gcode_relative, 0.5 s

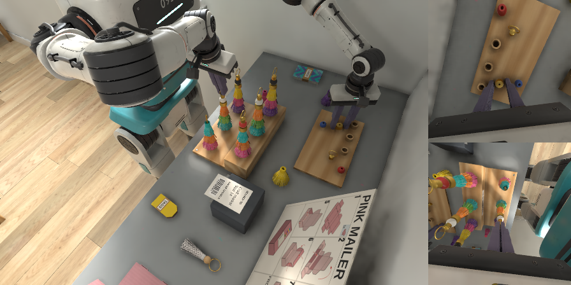R 257 41 195, 1 27 -96, -100 1 0, 1. L 599 230 25, 0 0 -100, -87 -50 0, 33. Base. Camera 610 -468 773, -37 46 -81, 84 54 -8

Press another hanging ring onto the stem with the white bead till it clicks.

T1 G91 G1 X0.5 Y0.2 Z-0.3 A0.3 B-0.1 C0.0 S33.5
T2 G91 G1 X0.1 Y0.2 Z-0.3 A0.0 B0.0 C0.0 S20.9
